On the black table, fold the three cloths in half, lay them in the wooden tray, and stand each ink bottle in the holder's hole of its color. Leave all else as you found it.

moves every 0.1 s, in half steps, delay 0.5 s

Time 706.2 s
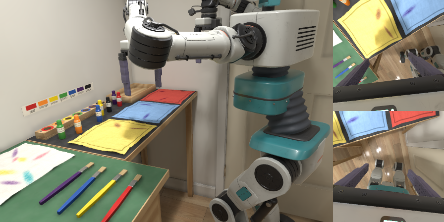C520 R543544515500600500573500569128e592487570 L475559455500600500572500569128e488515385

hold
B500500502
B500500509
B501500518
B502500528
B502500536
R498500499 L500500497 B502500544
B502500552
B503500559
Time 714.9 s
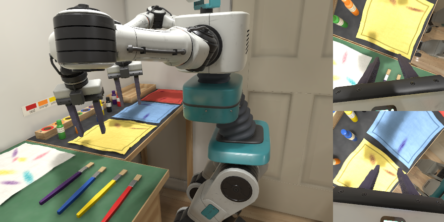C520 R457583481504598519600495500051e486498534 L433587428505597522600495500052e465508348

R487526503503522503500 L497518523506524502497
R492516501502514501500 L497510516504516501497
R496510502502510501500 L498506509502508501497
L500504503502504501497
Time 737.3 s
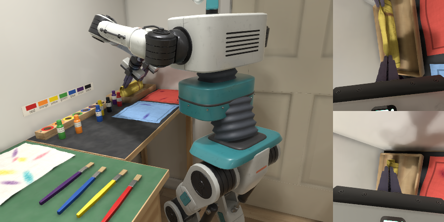C520 R452585625453574547570564469003e553516572 L434585584455573551570564470002e438505485

R512514495497500495500 L512514495498500493500
R518520491495500491500 L519520492496500492500
R525524489495500488500 L525526489495500488500e500502500
R527530489494500485500 L529530487493502486500
R527532489493500484500 L529530487491502485500
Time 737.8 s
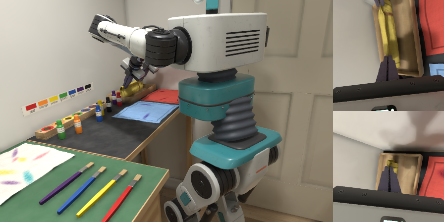C520 R452586625453575547571563469003e553516572 L434586583456574551571563469002e438505485

R526532488491500485500 L527532489493500484500
R523528488493500486500 L520528491494500485500
R518524491495500488500 L518524491495500488500
R511516493496500492500 L512516495496500492500
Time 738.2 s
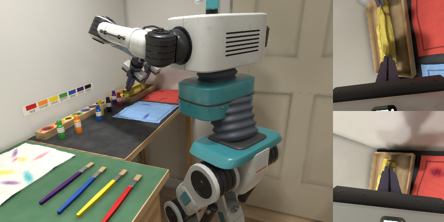C520 R458592623461582543577554466003e553517572 L440592581464580548577555466002e438506486

R508510496499500494500 L508510496497500495500
hold
hold
hold
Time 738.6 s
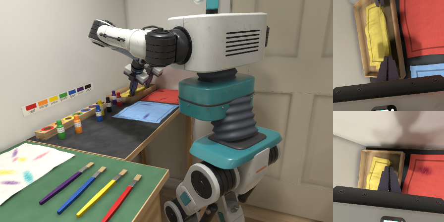C520 R463598621469587539582545464003e552519571 L444598579472585544582545464002e437510485

L500500500500500497500
L501502498498500493500
L501504498494500485500
L503504497491500480500
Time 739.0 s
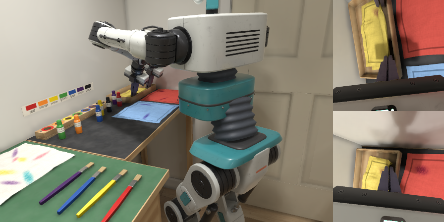C520 R463599620471587539582544464003e552519571 L445599579474586543582543464002e437511485

L504506495489500475500
L504506495489500473500
L503506497489500475500
L503504497491500477500
L504502498493498484500
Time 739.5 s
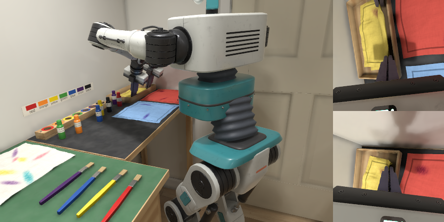C520 R463599620471587539582544464003e552519571 L445599578480589541585536462002e436512484

L501502498495498491500
hold
hold
R499498502 L497500500
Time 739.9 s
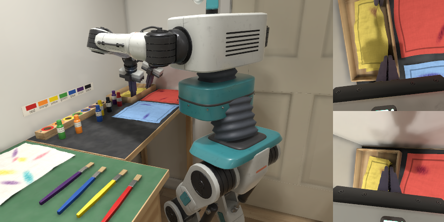C520 R463599620471587539582544464003e552519571 L446600577498594533590516460002e435518484

R495498503500500500511 L494500501500500500512
R493498502 L493500502
R495498503500500500513 L493500502500500500514
L496500502
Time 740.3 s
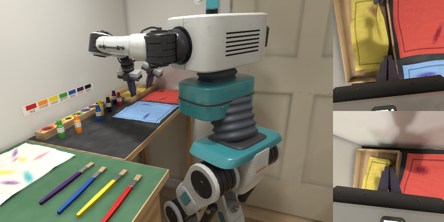C520 R463599620471587539582544464003e552519571 L447600577504595530591509461002e435519484

R498498499 L497498500
R500496497 L498494499
R501490496 L500490497
R506482492 L499480494
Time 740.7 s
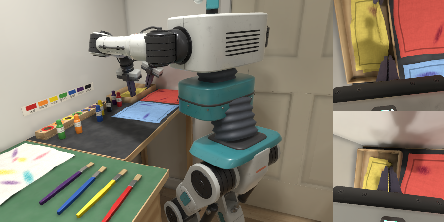C520 R462598621470587539582544464016e551520570 L445600578504595530591509461004e435519484

R509474489500500500504 L499472492500500500504e493476489
R513464485 L497460487
R515456481498500499512 L499452486500500500512
R517452480 L498448483
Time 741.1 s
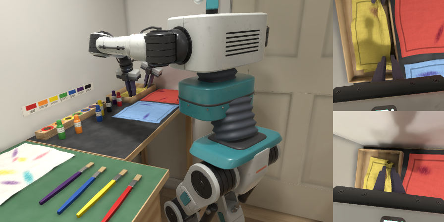C520 R462597620470587539582544464016e551519570 L445599577504595530591509461016e435519484

R515454479500500500506 L498450483498500499506
R514462483 L499458486
R510472488 L499468492
R505486494 L499484494
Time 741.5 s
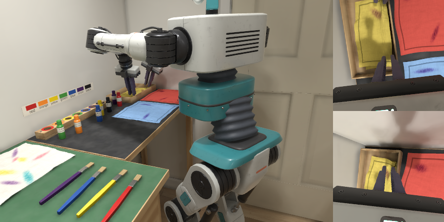C520 R465589617471587539582544464028e555513572 L445591575504595531591509461028e433513481

R500494497
hold
hold
R502500494498500499504 L505498494500500500503
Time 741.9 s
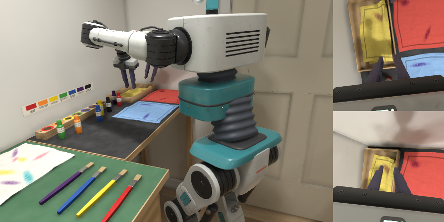C520 R468581614471587539582544464034e560507574 L444582572504595530591509461034e431509478

R506500484497500495507 L510496485500500500507e495486488
R511496470496500489500 L517492470
R514494455494498485509 L525490454498500499510
R518494440491500482500 L531488435495500496500
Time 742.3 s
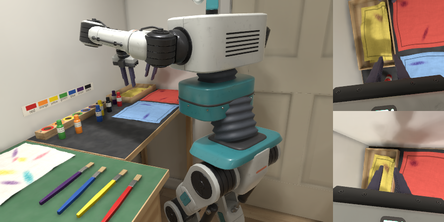C520 R468580613471587539582544464034e560506574 L444581572504595530592509461034e431509477

R523496428491500480500 L535490423495502496500
R522500423492500478500 L536494418495502496500e476480444
R519500420491500480500 L533498419
R517502420491500482500 L527500421495500496500
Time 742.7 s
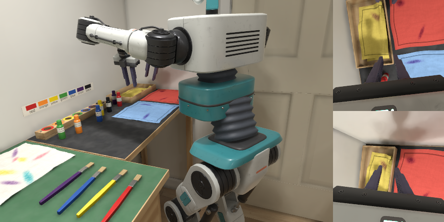C520 R470580607477590536585537463044e559505573 L448580565504595530592508461044e428505472

R515506422491500485500 L522506420495500496500
R512512419493500486500e476490482 L517514420495500496500
R511518418495500488500 L512522419
R508528418493500489500 L508530418497500497500e486508442
